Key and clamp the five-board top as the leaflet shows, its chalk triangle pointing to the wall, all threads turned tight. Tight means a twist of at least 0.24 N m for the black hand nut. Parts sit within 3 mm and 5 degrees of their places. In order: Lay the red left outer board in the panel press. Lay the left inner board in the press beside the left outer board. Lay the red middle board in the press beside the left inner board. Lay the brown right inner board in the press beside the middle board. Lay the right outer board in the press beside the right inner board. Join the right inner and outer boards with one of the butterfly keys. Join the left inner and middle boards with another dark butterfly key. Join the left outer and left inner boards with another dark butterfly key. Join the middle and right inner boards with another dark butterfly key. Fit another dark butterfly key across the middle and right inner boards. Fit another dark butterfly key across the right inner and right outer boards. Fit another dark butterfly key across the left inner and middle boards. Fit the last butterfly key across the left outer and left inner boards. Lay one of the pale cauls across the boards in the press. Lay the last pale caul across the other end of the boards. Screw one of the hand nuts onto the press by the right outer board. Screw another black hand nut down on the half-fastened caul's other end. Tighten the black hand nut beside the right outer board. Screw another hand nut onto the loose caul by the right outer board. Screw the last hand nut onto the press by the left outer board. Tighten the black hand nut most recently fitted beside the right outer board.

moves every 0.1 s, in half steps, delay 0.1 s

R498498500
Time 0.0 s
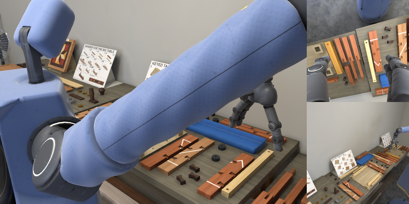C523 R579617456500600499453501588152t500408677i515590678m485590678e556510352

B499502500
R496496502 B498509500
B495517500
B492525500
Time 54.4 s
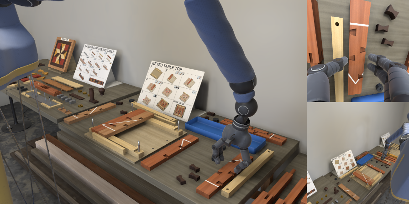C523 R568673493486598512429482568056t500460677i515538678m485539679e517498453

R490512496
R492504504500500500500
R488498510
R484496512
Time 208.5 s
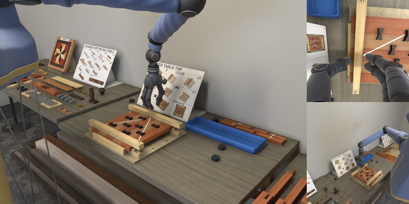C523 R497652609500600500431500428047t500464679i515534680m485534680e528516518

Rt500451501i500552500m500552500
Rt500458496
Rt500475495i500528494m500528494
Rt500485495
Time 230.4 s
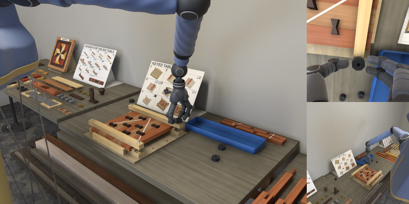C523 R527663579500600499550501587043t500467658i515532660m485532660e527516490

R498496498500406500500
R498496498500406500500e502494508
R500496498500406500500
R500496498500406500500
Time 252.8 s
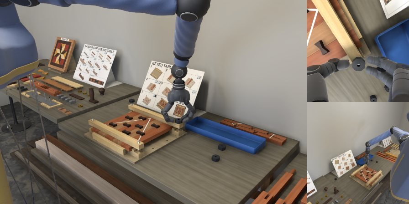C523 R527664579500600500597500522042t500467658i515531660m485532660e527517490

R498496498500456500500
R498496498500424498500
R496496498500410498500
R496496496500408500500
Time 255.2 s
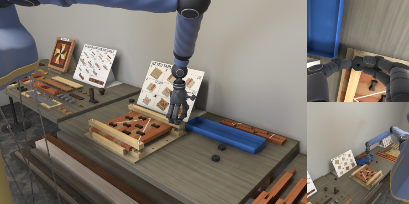C523 R528664579501600499449500414026t500474659i515523661m485523661e528514492

Rt500496499i500499499m500498498
Rt500503497i500492497m500491496
R498496498500510500500t500511493i500487494m500486494
R498496498500544500500t500517491i500484492m500482491
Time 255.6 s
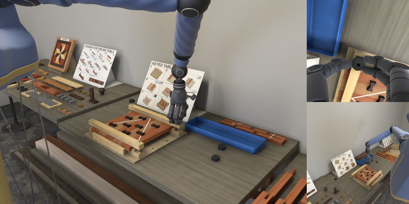C523 R528664579501600499447500415025t500475657i515521660m485523660e528514492

R498496500500578500500t500515492m500483492
R498496500500592498500t500517492i500484493m500482492
R498496500502594498500i500484492
R498496498502596498500
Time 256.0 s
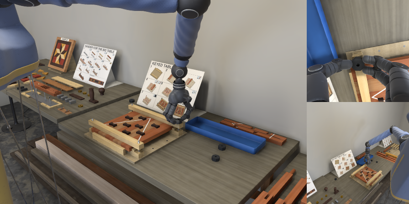C523 R528664579501600499407500464024t500475657i515521660m485522661e528515491

R498496498500596500500t500516492i500484492
R498496498500594500500
R498496498500594498500t500515493i500485493m500483492
R498496498500594498500t500514493i500486493m500484492
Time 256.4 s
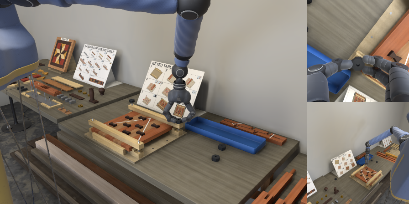C523 R528664579500600499407500536024t500475658i515520660m485522661e527516491

R498496498500592498500e500502504
R496498498500592498500t500513494m500485493
R496498498500592498500i500487494
R496496496498592500500t500512494
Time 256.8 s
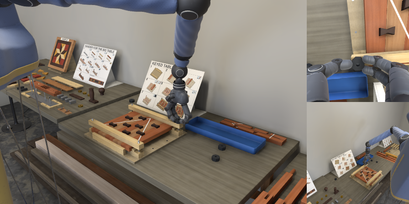C523 R528664579500600500454500589024t500475658i515520660m485522661e527516490

R496496496498592500500
R494498498498594498500e502498508
R494498498498594500500
R494498498498592500500t500511495i500488494m500486493
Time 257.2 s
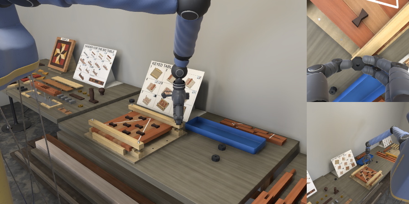C523 R528664579500600500524500597024t500475658i515520660m485522661e527516490

R494498498498592500500t500508497i500492496m500490496
R494498498500592500500t500502499i500497499m500497499
R494498498500584500500t500499500i500501500m500501500
R494498498498548500500t500498500i500502500m500502500
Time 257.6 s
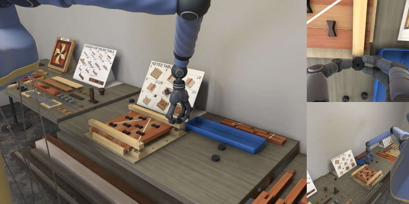C523 R527664579500600500583500556026t500474658i515521661m485523661e527516489

R494498500498514500500t500496500i500503500m500503500
R496498500500502500500t500495500i500505499m500505499
Rt500494500i500511499m500509499
Ri500509500
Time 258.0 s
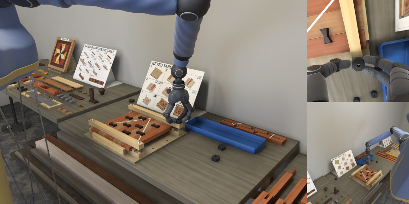C523 R527665579500600500584500554036t500469658i515527660m485528661e527517490

R498496498i500505500m500504499
R498492498t500499501
R496482502500498500500m500499500
R490472510500492500500
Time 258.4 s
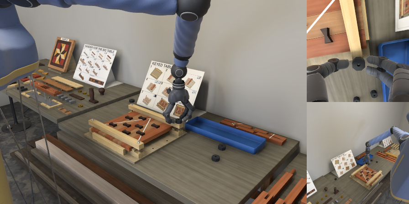C523 R527663579500600500584500555043t500466659i515532660m485532660e527516489

R480462528500480500500
R471456548500464500500
R459458573500448500500
R449466587498436500500e505518574
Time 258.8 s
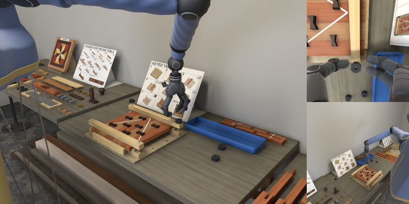C523 R521655589500600500566500575043t500466659i515532660m485532660e528517495

R443470599498430500500e503520592
R443474601500428500500e501518590
R443476595500430500500
R441474595500430500500
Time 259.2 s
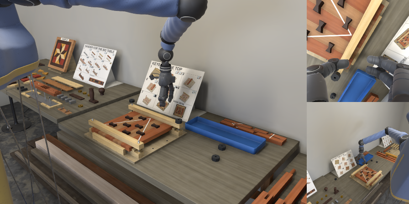C523 R510650611500600500517500599043t500466659i515532660m485532660e528521515

R441476599500428500500
R441480599500426500500
R443480599500428500500e481508606
R443482597500430498500e477504606
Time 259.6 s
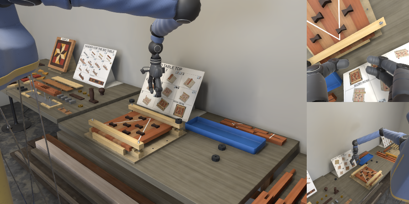C523 R497645634499600499462501592043t500466659i515532660m485532660e525524537

R441484599502428498500e473504604
R443486599502428500500e469504602
R443488597500428500500e463502605
R443490595500428500500e459500603
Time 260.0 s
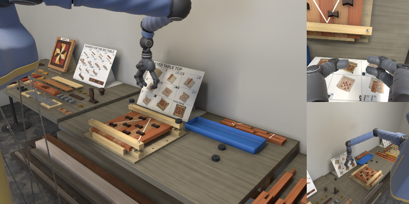C523 R485643656500600499418500557043t500466659i515532660m485532660e518524561

R443492597502428498500e455498601
R443492597502428498500
R443494597502428500500
R443496597502428500500
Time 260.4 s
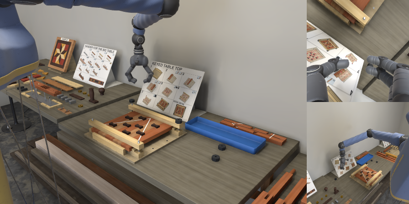C523 R473642678500600499400500504043t500466659i515532660m485532660e507523583

R445502593502430498500
R447512589502434498500
R457536573502446498500e435508575
R469560550502462498500
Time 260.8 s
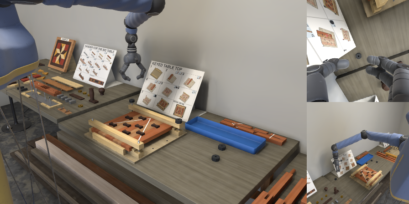C523 R462647698501600498410500456043t500466659i515532660m485532660e492523603

R482584526502480498500
R492600508502492500500
R498600498504498500500
R500586496
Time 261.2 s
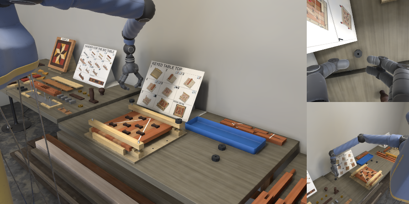C523 R460668702501600498415499447043t500466659i515532660m485532660e484534609

R500562494
R500538494
R498516496
hold
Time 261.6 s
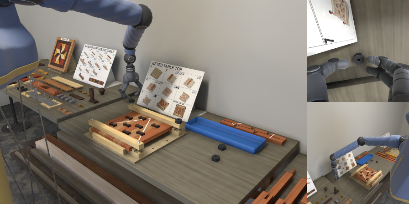C523 R460678702501600499415500447043t500466659i515532660m485532660e481540609

hold
hold
R498498500
R498508498500502500500
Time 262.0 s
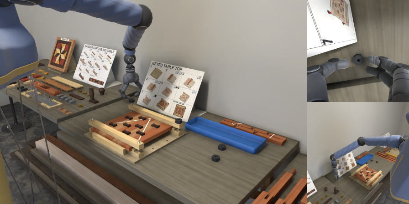C523 R460678702501600500415500448043t500466659i515532660m485532660e481540609

R498520498500504500500
R498526498500504500500
R498524498t500505500i500496500m500496500
R498514498t500513500i500488500m500488500
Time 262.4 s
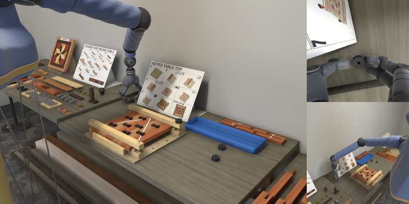C523 R460684702500600499414500450041t500467659i515531660m485531660e479544610

Rt500502499i500499499m500499499
Rt500506497i500495498m500495498
Rt500496500i500495500m500495500
Rt500497501i500496501m500496501
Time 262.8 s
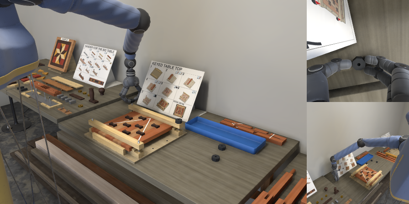C523 R460684702501600499414500450028t500474657i515524659m485525659e479544610

Ri500496501m500500501
Rt500505499i500498499m500498499
Rt500514495i500492496m500491496
Rt500520490i500487493m500485493
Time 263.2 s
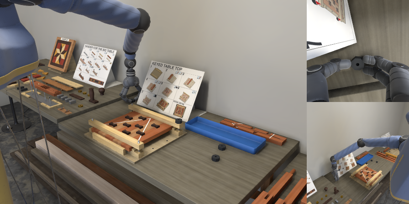C523 R460684702501600499414500450025t500474658i515521660m485522660e479544610

Rt500518491i500485493m500485493
Ri500484492m500483492
hold
hold
R498482498m500484492
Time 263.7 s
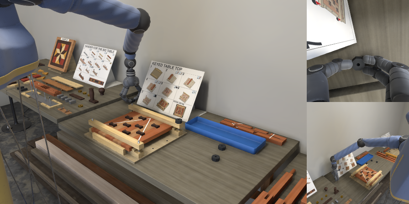C523 R460684702501600499414500450024t500476658i515521660m485522660e479544610

R498462498
R498432498e516462502
R496410498t500516492i500485492
R496394496500496500500
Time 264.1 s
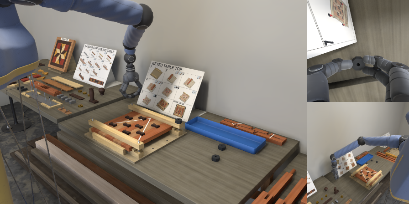C523 R460671702501600500414501450024t500476658i515521660m485522660e484536608

R498394490498490500500
R500416478498472500500
R500442466498454500500t500515493i500486493
R501468452498436500500
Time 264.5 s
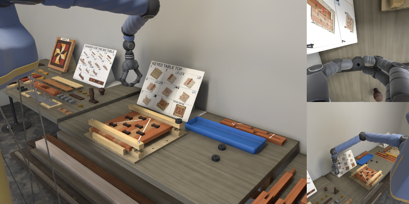C523 R461653697502600500426501433024t500476658i515521660m485522660e492524603

R501486440498422500500e532466470
R503494434500416502500m500485493e534466468
R501494434500414502500e532472468
R503496434498416500500
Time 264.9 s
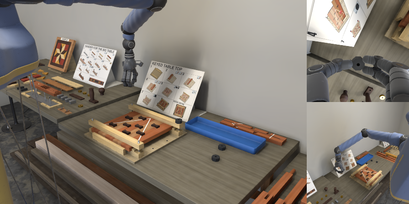C523 R461651683501600501480501402024t500476658i515521660m485522660e500516595

R503498434498416500500
R501500434500416500500
R503500434500416500500
R503502434498416500500e520476472
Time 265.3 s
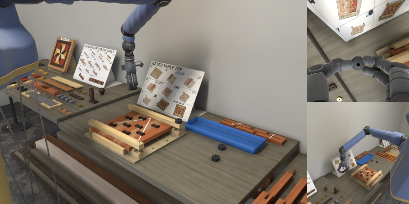C523 R463652669501600501544500410024t500476658i515521660m485522660e507510587

R503504436498416500500e518478474
R503504438500416500500e520480470
R503508434498416500500e518484472
R503506436498416500500e518486470
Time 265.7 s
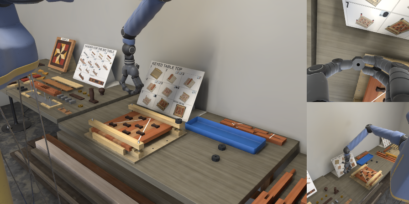C523 R464654655501600501590499456024t500476658i515521660m485522660e511505580

R503510434498418500500t500514494
R501512442500426502500e521516458
R501516452500438502500e519526460
R502516468500458500500
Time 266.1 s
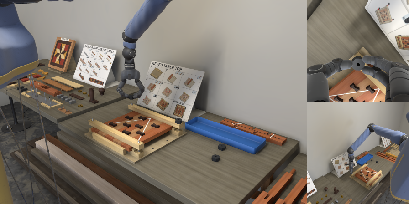C523 R465657642500600500599500511024t500475658i515521660m485522660e515506572

R500512482500478500500
R496506492500492500500
hold
hold
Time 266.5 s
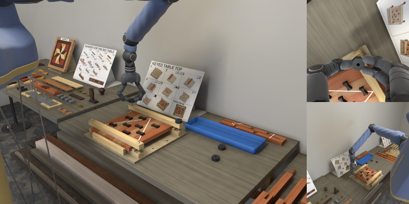C523 R465660640500600500598500522024t500475658i515521660m485522660e516507571

hold
R500504498500486496500
R500510498500476492500
R498510500502484494500
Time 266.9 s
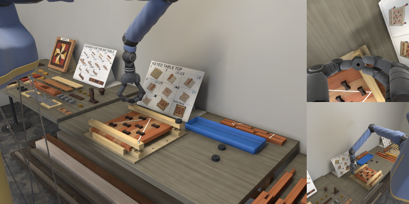C523 R465661640503600500595497531024t500475658i515521660m485522660e515507573

R496508498t500513494i500487493
R498506496
R498506498m500485492
hold
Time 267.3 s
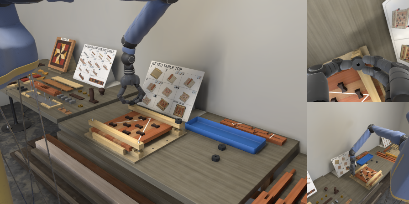C523 R465663639503600501594496533024t500475658i515521660m485522660e514508573

hold
R496498500500540504500
R496498500500578508500e510522478
R496498500500592506500
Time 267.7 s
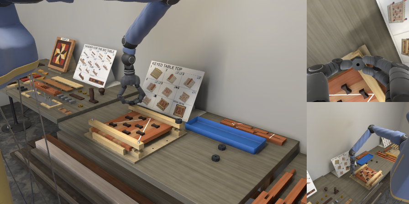C523 R465663639502600501600498504024t500475658i515521660m485522660e515510571

R496498500500594504500
R496498502500594502500e504526486
R498498502500594502500
R498498502502594502500
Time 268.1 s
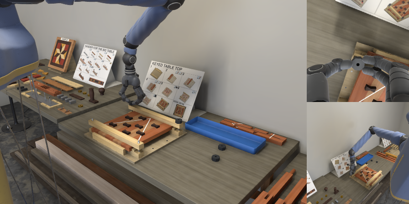C523 R465663640501600500578499437024t500475658i515521660m485522660e516515568

R498500502502594500500e504522486
R498500502502594500500
R498498502502592502500
R500498500502592502500e504520484
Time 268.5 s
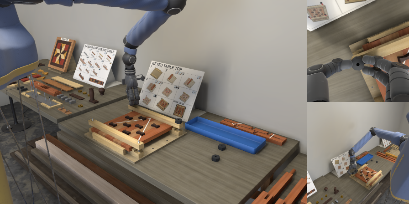C523 R466663639501600500517500401024t500475658i515521660m485522660e517520565

R500500500502592500500
R500500500502594500500t500515493
R500500500502594500500e502520486
R500500500502594500500
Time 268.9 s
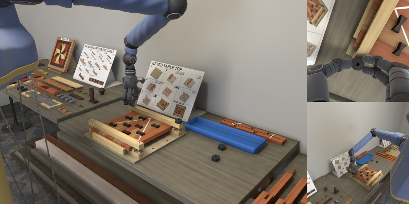C523 R466663639501600499449500414024t500475658i515521660m485522660e517523563

R500500498502594500500
R500500498502594498500e502518488
R500500498500592498500
R500500498500594498500
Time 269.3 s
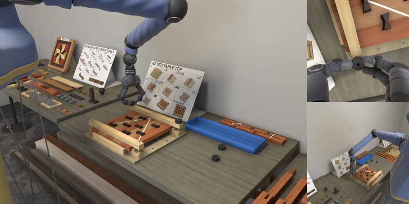C523 R466663639501600499405500469024t500475658i515521660m485522660e518527561

R500500496500594498500
R498500496502594498500e500516490
R498500496500594498500
R498500496500594498500
